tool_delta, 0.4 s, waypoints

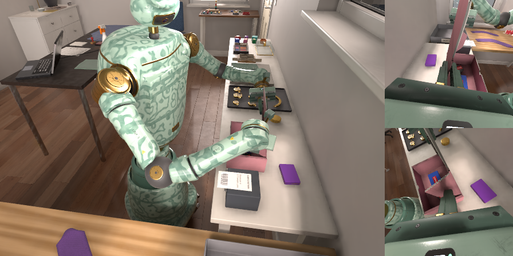R 234 559 668, 31 68 66, 90 0 -43, 0. L 292 545 856, -12 29 -95, -97 17 18, 8. Base. Camera 713, -1 59 81, 100 1 0

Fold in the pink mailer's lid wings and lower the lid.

R486478514498499502500 L496526506513497533492 B500500500
